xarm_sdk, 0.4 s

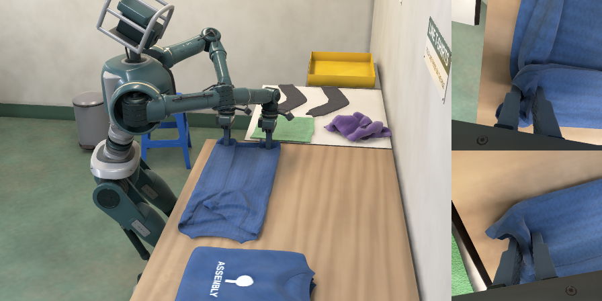R 516 88 816, -4 -13 -99, -22 -97 14, 15. L 349 130 816, -3 -16 -99, -21 -96 16, 15. Base. Camera 313 -1932 1836, 1 89 -46, 100 -3 -2
right.set_servo_cartesian([516.0, 87.7, 816.0, 172.1, 0.7, -13.0])
right.set_gripper_position(118)
left.set_servo_cartesian([349.1, 129.6, 816.3, 170.7, -0.3, -12.1])
left.set_gripper_position(118)
base.move(0.0, 0.0, 0.0)

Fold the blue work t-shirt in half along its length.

right.set_servo_cartesian([515.0, 82.4, 812.1, 171.7, 0.7, -13.0])
right.set_gripper_position(51)
left.set_servo_cartesian([347.9, 124.8, 814.1, 170.7, -0.4, -12.1])
left.set_gripper_position(48)
base.move(-0.2, -0.1, 0.0)
